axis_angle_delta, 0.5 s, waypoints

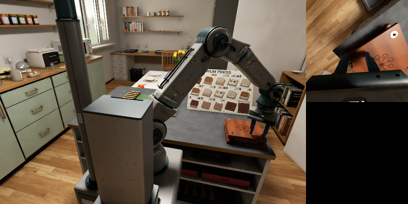R 329 -463 83, 1 0 -100, 50 87 1, 43. Base. Camera -454 -163 560, 88 24 -42, 26 -96 -1

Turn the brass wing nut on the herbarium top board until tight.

position: 3.3 0.9 0.0; rotation: -0.75 0.66 0.00 0.4; gripper: 4.3
base: 0.0 0.0 0.0
